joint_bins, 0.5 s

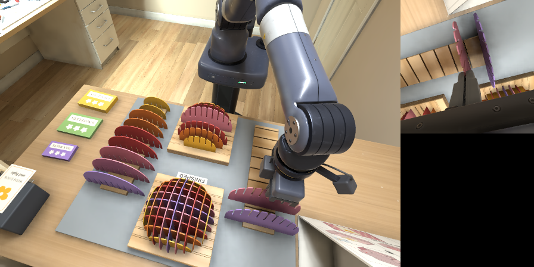R joints -18 61 39 0 80 -72, 658 200 988, 0 0 -100, 100 1 0, 1. Torso joints 542. Base. Camera 879 85 1441, -59 -14 -80, -25 97 2

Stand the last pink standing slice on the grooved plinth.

146 67 200 132 115 110 0 128 128 128 128
